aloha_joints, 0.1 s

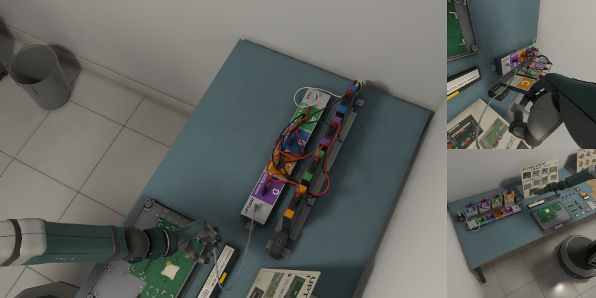R joints -4 42 97 -14 -68, 748 25 193, 56 -52 -65, 61 79 -11, 4, tips 19 33 106, 18 59 108, 6 45 63. Torso joints 689. Base. Camera 786 -323 1431, 2 45 -89, 98 -20 -7
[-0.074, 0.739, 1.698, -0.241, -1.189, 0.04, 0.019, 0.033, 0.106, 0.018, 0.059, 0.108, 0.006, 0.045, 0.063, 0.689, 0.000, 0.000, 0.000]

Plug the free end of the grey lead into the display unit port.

[-0.095, 0.814, 1.601, -0.260, -1.201, 0.00, 0.019, 0.037, 0.104, 0.019, 0.054, 0.107, 0.006, 0.045, 0.063, 0.689, 0.000, 0.000, 0.000]
